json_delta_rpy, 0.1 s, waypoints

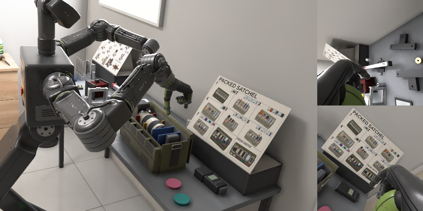R 422 -348 364, 17 3 -99, 97 17 17, 41, tips 15 8 124, 15 85 126, 6 44 74, -10 41 66, -22 39 59. L 506 231 293, -37 33 -87, -69 -72 2, 50, tips 15 -2 125, 15 -91 126, 6 -44 74, -10 -40 66, -21 -39 60. Base. Camera -139 -1290 814, 42 82 -38, 90 -41 12

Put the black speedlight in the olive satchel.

{"right": {"position": {"x": -0.1, "y": -0.5, "z": -0.1}, "rotation": {"roll": 0.1, "pitch": -0.1, "yaw": 0.0}, "grip": 0.44, "thumb": {"thumb_x": 0.0, "thumb_y": 0.1, "thumb_z": 0.0}, "index": {"index_x": 0.0, "index_y": 0.3, "index_z": 0.0}, "middle": {"middle_x": 0.0, "middle_y": 0.0, "middle_z": 0.1}, "ring": {"ring_x": 0.0, "ring_y": 0.0, "ring_z": -0.1}, "little": {"little_x": 0.5, "little_y": -0.1, "little_z": -1.0}}, "left": {"position": {"x": 0.0, "y": -0.5, "z": 0.2}, "rotation": {"roll": 0.2, "pitch": 0.0, "yaw": 0.0}, "grip": 0.52, "thumb": {"thumb_x": -0.1, "thumb_y": -0.5, "thumb_z": -0.1}, "index": {"index_x": 0.8, "index_y": 0.1, "index_z": -0.4}, "middle": {"middle_x": 0.8, "middle_y": 0.0, "middle_z": 0.0}, "ring": {"ring_x": -0.1, "ring_y": -0.1, "ring_z": 0.7}, "little": {"little_x": -0.5, "little_y": -0.5, "little_z": -1.6}}, "base": {"forward": 44.4, "left": -69.1, "turn_left": -15.7}}
